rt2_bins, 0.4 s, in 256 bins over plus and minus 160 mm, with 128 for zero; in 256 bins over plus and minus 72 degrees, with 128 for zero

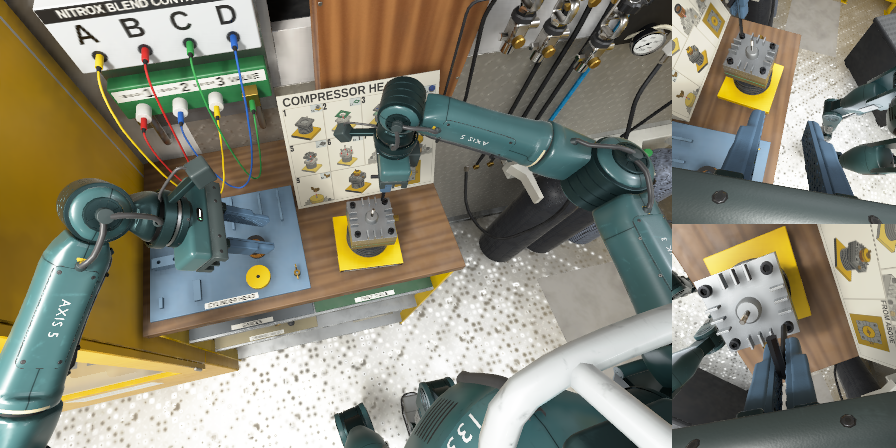R 517 -19 213, -1 -1 -100, 97 -23 0, 5. L 419 220 327, -1 -71 -71, -100 2 -1, 34. Base. Camera 190 168 807, 41 -11 -91, -26 -97 0

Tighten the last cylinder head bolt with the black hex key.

0 121 152 131 128 128 197 255 128 128 128 128 128 128 177 128 128 128
